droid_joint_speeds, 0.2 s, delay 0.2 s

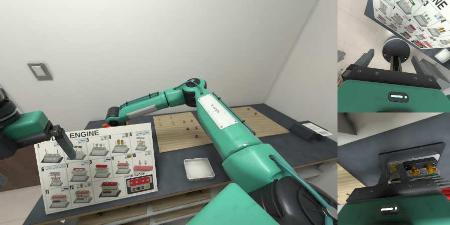R joints 101 21 -112 89 88 -73 -86, 657 -82 56, 19 -9 -98, 43 90 0, 27. L joints 117 39 -83 120 -60 99 -95, 411 124 317, 0 0 -100, 0 -100 0, 110. Torso joints 547. Base. Head -32 33. Camera 131 -47 558, 71 -45 -55, -53 -85 0

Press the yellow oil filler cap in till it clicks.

[0.04, 0.01, 0.04, -0.03, 0.04, -0.05, -0.06, 0.75, 0.00, 0.00, 0.00, 0.00, 0.00, 0.00, 0.00, 0.00, 0.000, 0.000, 0.000, 0.00, 0.00, 0.00]
